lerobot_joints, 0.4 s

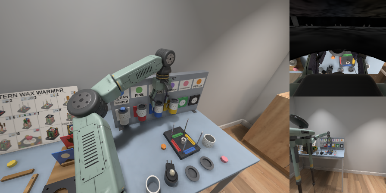R joints -17 111 70 89 71 109 103, 664 -254 188, 5 1 -100, 0 -100 -1, 72. Torso joints 546. Base. Camera 242 -28 500, 82 -27 -51, -31 -95 0
{"j1.pos": -17.4, "j2.pos": 111.0, "j3.pos": 70.4, "j4.pos": 88.5, "j5.pos": 71.3, "j6.pos": 108.5, "j7.pos": 102.6, "grip.pos": 60, "t1.pos": 546.0, "forward.pos": 0.0, "left.pos": 0.0, "turn_left.pos": 0.0}

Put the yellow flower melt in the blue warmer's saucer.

{"j1.pos": -18.9, "j2.pos": 112.6, "j3.pos": 68.6, "j4.pos": 87.9, "j5.pos": 69.7, "j6.pos": 110.3, "j7.pos": 102.5, "grip.pos": 60, "t1.pos": 546.1, "forward.pos": -0.1, "left.pos": 0.0, "turn_left.pos": 0.0}
